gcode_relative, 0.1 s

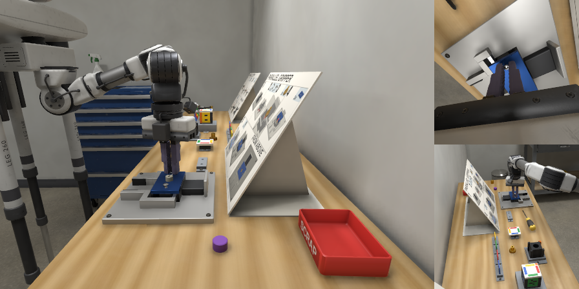R 734 -259 853, 0 -1 -100, 99 -12 0, 9. Base. Camera 936 -767 1065, -18 94 -28, 98 18 -1

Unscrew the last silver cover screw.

G91 G1 X0.0 Y0.0 Z0.0 A0.0 B0.0 C0.0 S24.3
